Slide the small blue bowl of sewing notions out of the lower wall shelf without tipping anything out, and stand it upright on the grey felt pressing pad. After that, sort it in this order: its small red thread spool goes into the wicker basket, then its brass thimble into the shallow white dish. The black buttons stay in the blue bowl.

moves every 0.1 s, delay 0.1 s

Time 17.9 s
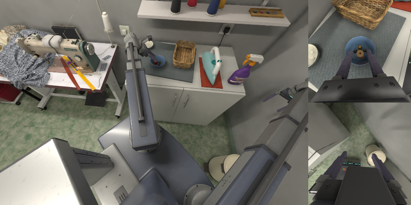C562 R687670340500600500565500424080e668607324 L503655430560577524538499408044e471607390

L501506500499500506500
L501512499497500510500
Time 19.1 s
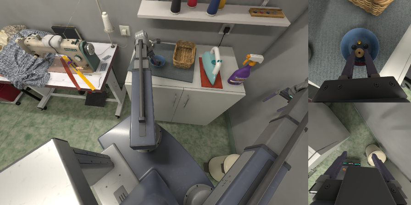C562 R687670340500600500565500424080e668607324 L503665430536592515538500408026e483607395

L500499499500500500500
hold
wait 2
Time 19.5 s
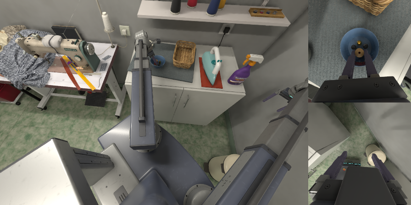C562 R687670340500600500565500424080e668607324 L503665430535592515538500408025e483607395

L500496500501500497500
L500493500503500494500
L500487499505500489500
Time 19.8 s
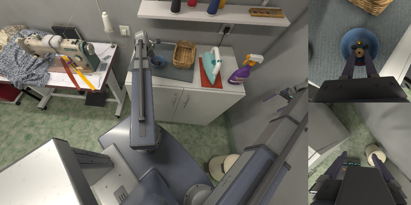C562 R687670340500600500565500424080e668607324 L503665430536592515538500408025e482607395

L501481499506500485500
L504476500507500482500
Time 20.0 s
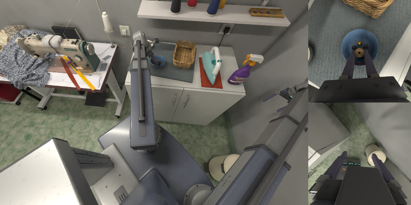C562 R687670340500600500565500424080e668607324 L503663430542589518538501408025e479607393

L510473501507500482500
L519470502508500481500
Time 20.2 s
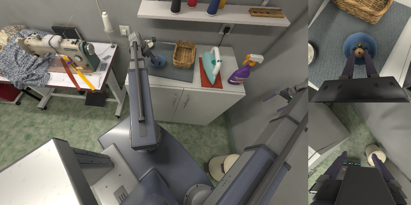C562 R687670340500600500565500424080e668607324 L504658430553582522538500408025e475607391

L526468503508500481500
L531466503508500482500
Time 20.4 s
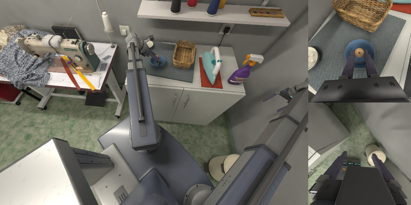C562 R687670340500600500565500424080e668607324 L507653430563573526538500408025e472607389

L535467504507500483500
L542472504505500486500
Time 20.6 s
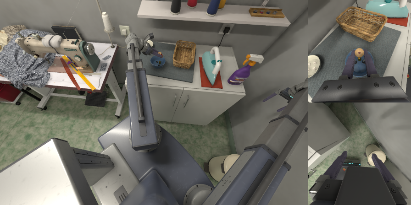C562 R687670340500600500565500424080e668607324 L513647431571563530539501408025e473607388

L548481506503500491500
L553490506502500496500
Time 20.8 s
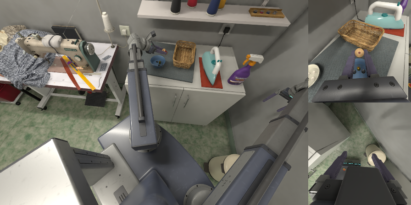C562 R687670340500600500565500424080e668607324 L521641432577554532539500408025e476607387

L556496507
L556501506500500501500
